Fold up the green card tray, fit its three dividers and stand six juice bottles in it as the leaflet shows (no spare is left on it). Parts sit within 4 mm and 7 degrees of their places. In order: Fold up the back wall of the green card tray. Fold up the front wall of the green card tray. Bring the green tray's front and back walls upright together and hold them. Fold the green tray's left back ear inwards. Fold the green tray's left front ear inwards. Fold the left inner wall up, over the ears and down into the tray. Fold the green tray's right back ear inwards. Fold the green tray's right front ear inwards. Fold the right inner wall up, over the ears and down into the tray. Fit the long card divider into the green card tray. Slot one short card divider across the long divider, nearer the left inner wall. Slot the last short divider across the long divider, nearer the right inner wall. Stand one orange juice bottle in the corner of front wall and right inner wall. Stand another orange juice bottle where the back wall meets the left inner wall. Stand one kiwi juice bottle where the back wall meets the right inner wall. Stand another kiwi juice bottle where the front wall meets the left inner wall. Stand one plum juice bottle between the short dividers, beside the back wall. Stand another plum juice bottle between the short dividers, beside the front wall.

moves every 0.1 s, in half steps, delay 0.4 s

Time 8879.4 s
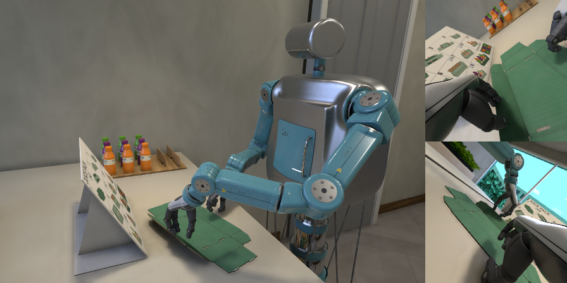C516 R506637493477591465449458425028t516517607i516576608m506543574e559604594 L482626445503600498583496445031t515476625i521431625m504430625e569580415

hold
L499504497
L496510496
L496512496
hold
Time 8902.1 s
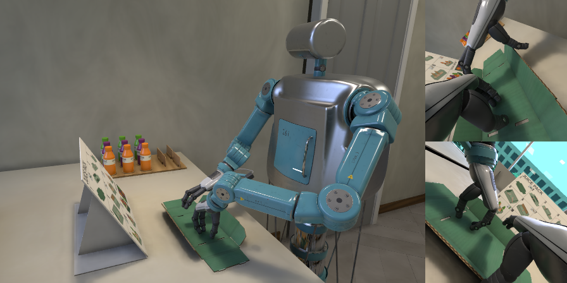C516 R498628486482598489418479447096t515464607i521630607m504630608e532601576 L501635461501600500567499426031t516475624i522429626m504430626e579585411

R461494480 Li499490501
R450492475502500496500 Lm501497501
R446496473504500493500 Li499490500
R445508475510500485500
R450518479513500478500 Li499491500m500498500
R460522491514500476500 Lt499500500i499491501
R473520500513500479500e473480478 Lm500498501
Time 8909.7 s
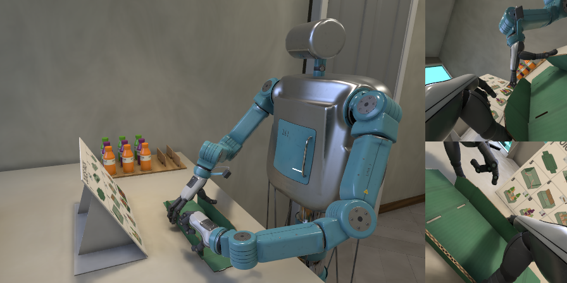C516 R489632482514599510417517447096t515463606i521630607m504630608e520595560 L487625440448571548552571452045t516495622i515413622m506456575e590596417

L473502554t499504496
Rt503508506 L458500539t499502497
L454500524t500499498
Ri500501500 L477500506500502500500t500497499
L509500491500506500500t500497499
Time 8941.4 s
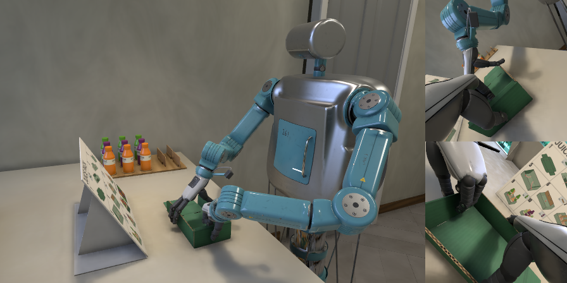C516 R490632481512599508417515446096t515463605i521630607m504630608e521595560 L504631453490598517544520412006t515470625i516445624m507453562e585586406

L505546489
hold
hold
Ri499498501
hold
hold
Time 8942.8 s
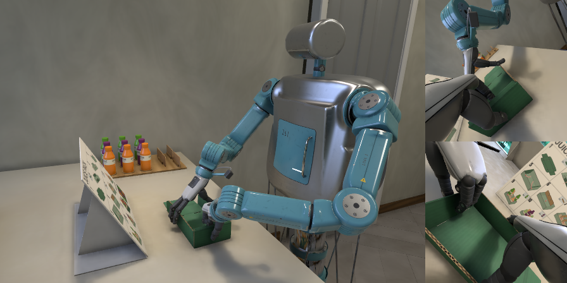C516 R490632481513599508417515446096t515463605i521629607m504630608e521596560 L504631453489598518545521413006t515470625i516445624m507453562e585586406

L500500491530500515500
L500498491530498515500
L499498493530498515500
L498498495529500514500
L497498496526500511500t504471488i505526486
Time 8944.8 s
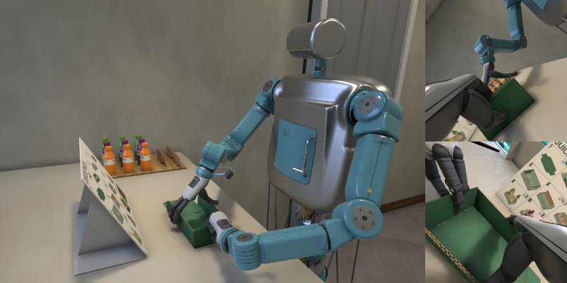C516 R491632481512599508417515447096t515463605i522630607m504630608e521595559 L505631451468575558534566433005t516467623i517439625m507455564e592595414

L496520509495502493500t500503500i500499499
Ri501499501 L496516509495502493500t500506500i500495499m500500502
R504534502t504511507 L496514509494502495500t500513501i499488499m500500503
Rt505511507i502499501 Lt499515501i498487499m500503507
Lt499508501i498492500m500503510
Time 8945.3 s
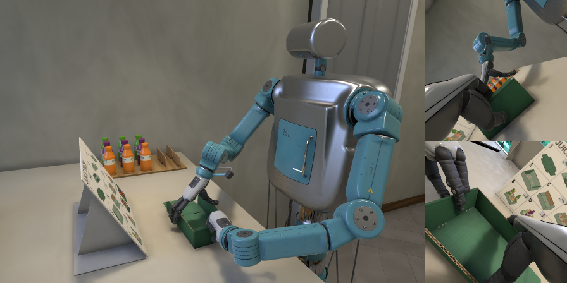C516 R491632480513599509417515447096t514463605i520629607m504630608e521596559 L504631451470578555536563431009t516469623i517436626m506454564e592594413

Ri502499501 L496514507498500495500i499498500m500500512
Rt506511508 Lt500498501i500502501m500498511
Lt500498500m500497510
Rt507511508 Lt500499500
Ri501499501 Lm499497508
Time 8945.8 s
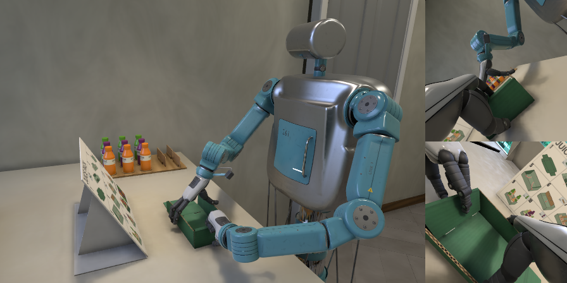C516 R491632480512599508417515447096t513463605i521629607m504630608e521596559 L504631451471580553536560429028t515483624i515423625m506458567e592594412

Rt508510507 Lm499496508
hold
Li500502499m499495507
L493518514
Rt508511507 L491520518
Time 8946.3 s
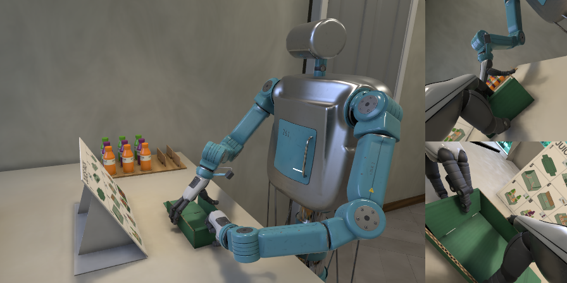C516 R491632480512599508417515446096t513463605i521630607m504630608e521596559 L505631451471580553537560429026t515482624i515424626m507459574e593594412

Ri500499502 L492522521i500502500m500496506
L491526522i500502500
L490528524
Rt509511507 L489530526
Ri501497502 L489532526m499497508
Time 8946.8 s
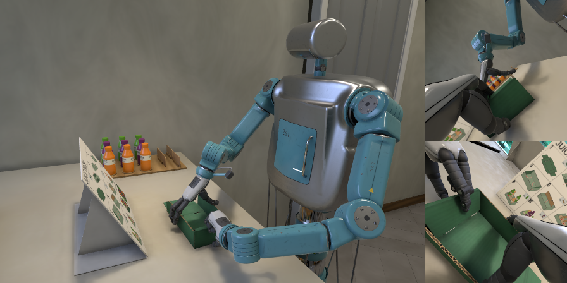C516 R491632480512599508417515446096t514463605i521630607m504630608e521595559 L504631451471580553537561430026t515482624i515424625m506457574e592594412

L492534525
Ri501497501
Ri501497501
hold
Ri502498501 Lm500498509
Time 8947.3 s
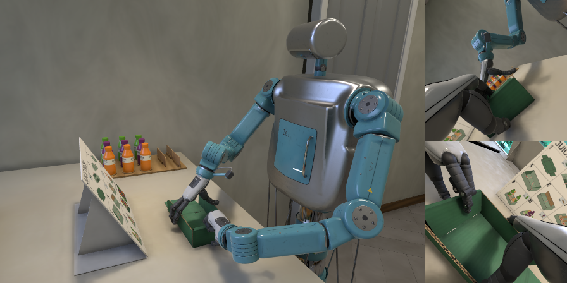C516 R491632480512599508417515446096t515462605i521631607m504630608e521596559 L503631452469579553537561430026t515482624i515425625m506456572e592594413

Lm500498510
Li500500501
Ri501499501
Lm499498511
Ri501500501
L495536524m499498511
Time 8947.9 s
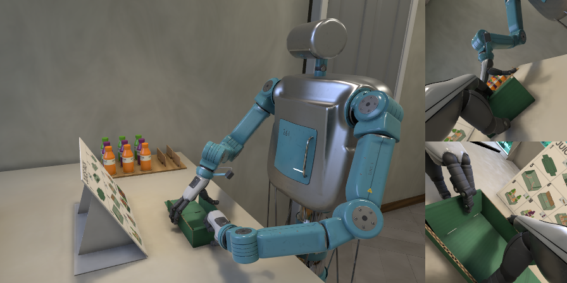C516 R491632480513599509417515446096t515463605i521629607m504630608e521595559 L503631452469579553537562430026t515482624i515426625m506456572e592594413

L495530522494506490500t500495500i500503499m500499505
Rt507511507 L496522516490506488500m500499502
L498514513486508488500
L500508509486506488500t500496500i500501500m500499503e490486484
R504534502497502510500 L498506508484504487500t500496500
Ri500498501 L498504508478504487500t500496500
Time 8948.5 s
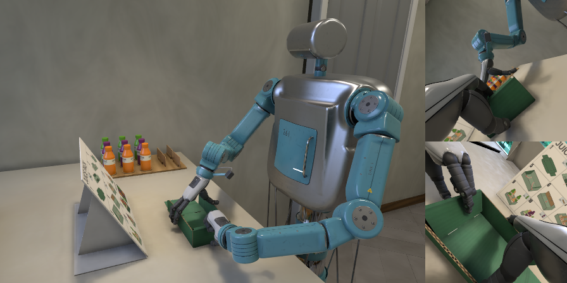C516 R491632480512599508417515446096t515462605i522630607m504630608e521596560 L503631452470579553537561430025t515481624i515425626m506457573e591594413

L496504507472502484500t500496500
L496504507471502483500t500496500
Ri500499501 L497504505471500483500t500496500
Rt506512508 L497504505472500484500t500496500
L497504505472502484500t500496500
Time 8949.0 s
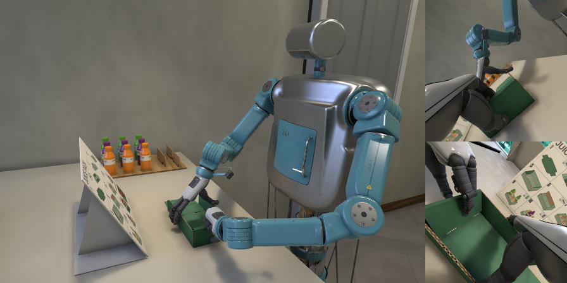C516 R491632480512599508417515446096t516462604i522630607m504630608e521596559 L503630452478587543539549422018t515474624i515426626m506457572e590591409

Rt505512508i499499501 L497506505470502485500
L498506504470500485500t500496500
L498506504472500484500
L496506503472500484500t500496500
L496506503471500486500t500496500
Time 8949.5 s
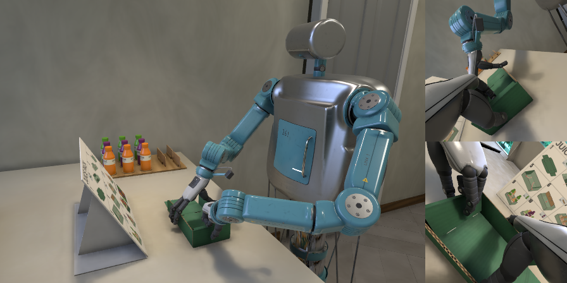C516 R491632480512599509417515446096t516462605i522630607m504630608e521596559 L504630452488597523543526414012t516469624i515426626m506457572e585585405

Ri501499500 L496506503473500487500t500498500
L497506501477500488500t500492497i501511498m500499501
L497504501484500492500t502481492i503522494m500500498
Rt505512508 Lt503472486i504529490m500500497
Lt503473487i502521493m500500497
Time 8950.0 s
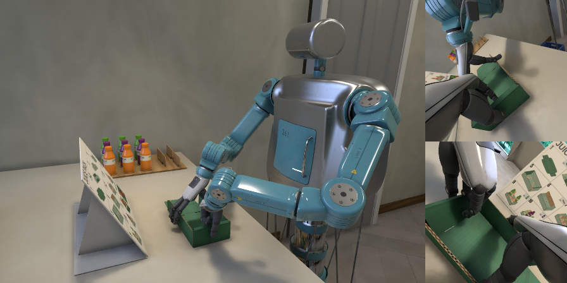C516 R491632480512599509417515446096t515462605i521630607m504630608e521596559 L504629452502600496544496410008t516465625i515426626m506457573e577580406

Lt503472487m500500497
Rt505512508 Lm500500497
Ri501500501 Lt504473487m500500497
Li503515494m500500497
Rt505512508 Lm500500497
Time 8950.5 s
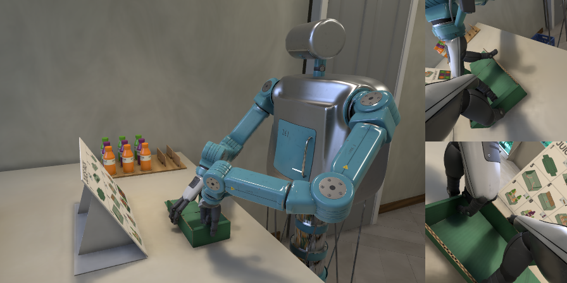C516 R491632480513599509417515446096t515463605i521629607m504630608e521596559 L504630452508598484544482412000t516460623i517441622m506456570e573578408

hold
Lt504478489i502513495m500500497
L495500502507500504500t503483492i501509497m500499498
L495500502514500507500t503486494i500505498m500499498
Ri500498502 L497500501521500511500t502488495i500503499
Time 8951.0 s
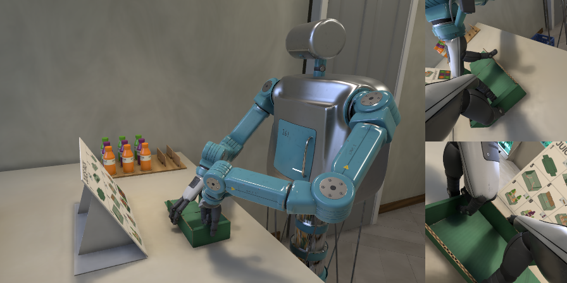C516 R491632480512599509417515446096t515463605i521631607m504630608e521596559 L504630452508598484544482412000t515459623i517440623m506456566e573578408

L498502499525500513500t502489496i500501500
L497504501521500511500t502490496i500501500
L496508503513500506500t502491497i500501500
Ri500497501 L496514503i500501500
L496520504504500500500t502492497
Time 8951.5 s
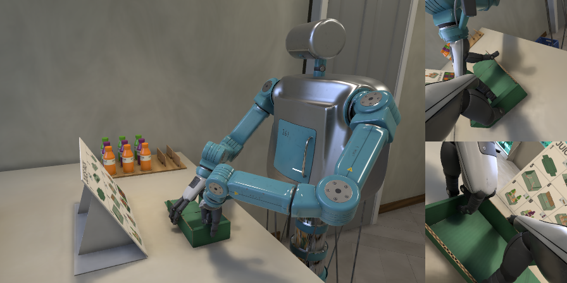C516 R491632480512599509417515446096t515463605i521631607m504630608e521596559 L504630452504600492544491411000t516460623i516439623m506455563e576579406

L496524504i499500500
L496530503
Ri501499501 L497536501t500491497i500502499
L497540501
L500540500t500490497
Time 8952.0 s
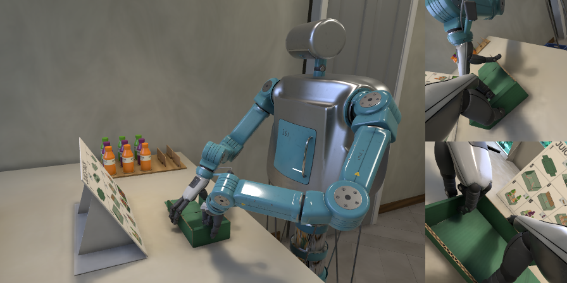C516 R491632480512599508417515446096t515463605i521629607m504630608e521596559 L504631452498600503545503411000t516460623i516438624m506455562e580581406

L501538498
Ri501500501
Rt506512508
hold
hold
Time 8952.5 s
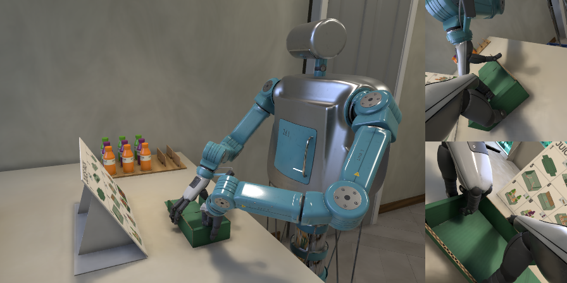C516 R491632480512599509417515446096t515463605i521629607m504630608e521596559 L503632452497600503544504411003t516464624i516439623m506455559e580582406

Ri500498501 L503540499
L504544497
L504546497
R500534500 L504548497
hold
hold
Rt505512508
hold
hold
Ri501499501
hold
L504546496501500494500
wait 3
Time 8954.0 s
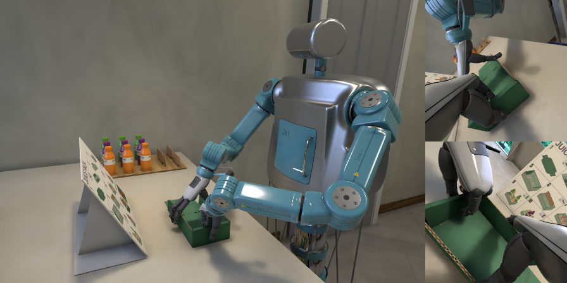C516 R491632480512599508417515446096t515463605i521630607m504630608e521596559 L503632452496600503544504410004t516466624i516440623m506455558e579582407

hold
hold
hold
hold
hold
hold
hold
hold
hold
Ri501498501
hold
hold
Rt504512508i501499501
hold
hold
Ri501499501
hold
hold
Ri501499501
hold
hold
Ri500499501
hold
hold
hold
hold
hold
hold
hold
hold
hold
hold
hold
Rt505513508
Ri501498501
hold
hold
Ri501499501
hold
hold
Ri501499501
hold
hold
Ri501499501
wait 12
Ri500499501
hold
hold
hold
hold
hold
Ri501498501
hold
hold
Ri501499501
hold
hold
hold
hold
hold
hold
L506540496501500494500t501480493i501507498m500500506
L506534496499500493500t502471488i503516494
Lt503469487i503517493
L505534498t503469487i503517493m500500505
hold
R495504497500500500500 L495504497500500500500t503469486
Lm500500504
Rt505509506
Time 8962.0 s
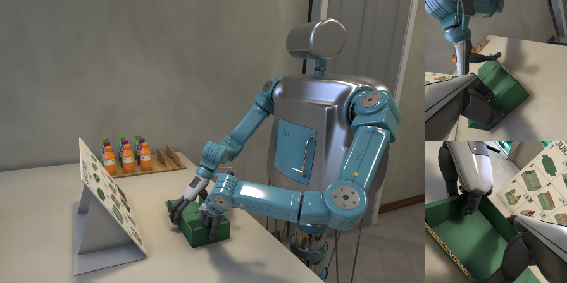C516 R491632480512599508417515446096t515463605i521630607m504630608e521596559 L503632452497600501544503410001t516464624i516442623m507455558e579582407

Rt503505503
Rt502504502
R504518502497502505500t501502501 L503508504502500496500
R509536504496502512500t501501501 L508510506501500494500
R511548505495502515500t501501501 L512512508500500491500
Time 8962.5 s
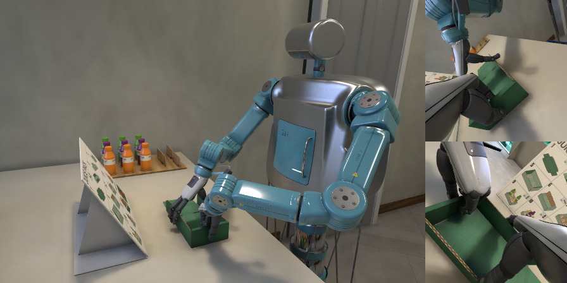C516 R490631480514599509418517446096t518469609i522629607m504630608e520595558 L502632451496600500544502410000t516462624i516444622m507454560e579582406

R510546507t501504503i500500501 L511514510
Rt501506504
R505544507i499499501
hold
Ri499497501
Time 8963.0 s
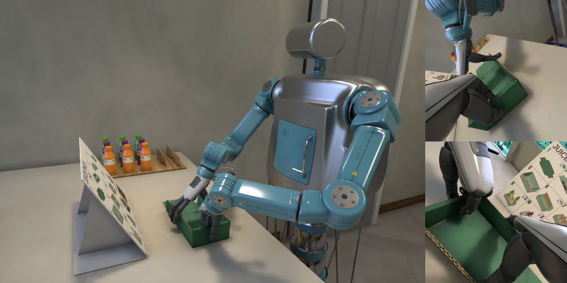C516 R491632480510599507417512446096t516462604i522630607m504630608e522596559 L503632452499600500545500411000t515462624i516444622m507454560e579581407

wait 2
L504520506t504472487i502513494
Ri500498502 L504526506t504474489i502510496
Rt504506504 L504532506t503476490
Ri501498502 L505538507t502477491i502508497
Lt502478491i501507497
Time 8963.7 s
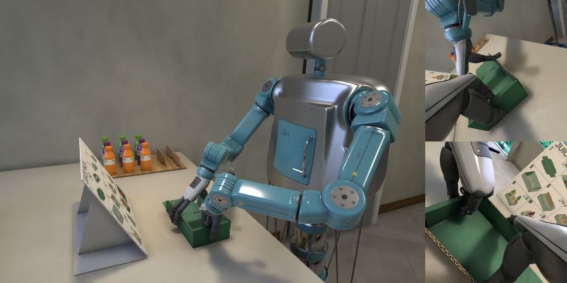C516 R491632480512599508417514446096t514462604i521630607m504630608e521596559 L504632452500600500545500411000t515462624i516444622m507454560e579582407

L506538505
Lt502478491i501506498
Li501505498
hold
R500538509498502508500t505506504 L504532504503500495500t501489496i501503499m500500502
R495530511498502504500 L505522503504500496500t500500501i500501500m500500501
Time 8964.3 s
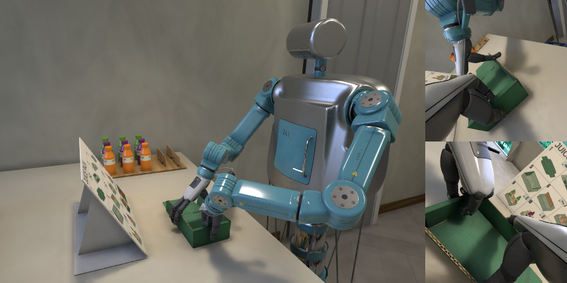C516 R491632480511599508417514446096t514463604i521630607m504630608e521596559 L503632452499600500545501411000t516464625i517445622m507455559e578582407

R489520513501502498500 L505512503505498498500t500501500i500499500
R487508512502502496500 L505498503506498501500t500501500i499498500m500500501
R491484509498502504500t500506504 L504478500t501500499i500497500
R495452506492500516500t497505503i499499501 L503452499t501502499i500496500
R495438506487494521500t497500501i499501499 L498442499500498500500t500510499i499488502m500501505
R491446509487484516500t497496498 L498454499498496499500t500509500i499488503m500504508
R487462512490476511500 L498472499497494496500m500501508
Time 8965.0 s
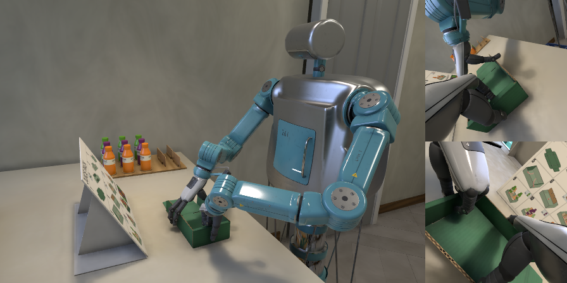C516 R490632481517598511417520448096t520464606i522629608m504630608e520595558 L504632453499600503545503411003t515467625i517443622m507454559e580582406

R485470517492468507500i500501499 L497480501496492496500t500503500i500497501m500500506
R483472521493464505500 L497484501495492497500i500501501m500500506
R481474520493464505500 L497486501493494496500m500500506
R481474520493464505500 L497486501494494495500
R482476518493464505500 L497484501496494496500
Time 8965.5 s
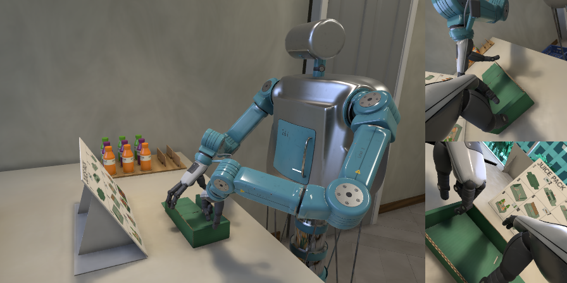C516 R487620483504600504421506439096t516465607i521629607m504630608e518593564 L504621452500600502548502412016t515475624i516430625m507458566e579579404

R481478515493464505500 L498488504495488497500
R481484511494464504500 L497492505496482498500
R480490504493464501500 L496496509498474499500
R479498496493464501500 L496500513500468500500
R479500494493464501500 L496502516500464500500
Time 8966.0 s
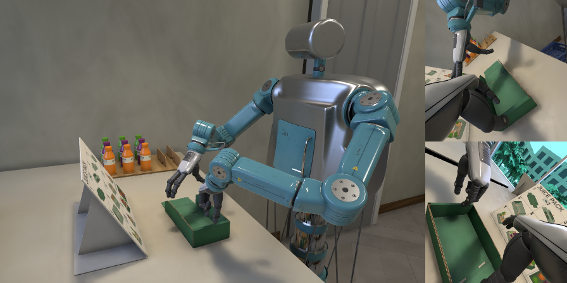C516 R482612488499600498445497416096t516464607i521630607m504630608e513588576 L503616452504600497553496415017t515476624i516431626m507457573e576576403

R479502492493462501500 L496504516500462500500
R479500492493462501500 L496504516500462500500
R480502490493464501500 L496504516500464500500
R479502492493466501500 L496506518500464500500
R478502495490468502500 L494510517500464500500
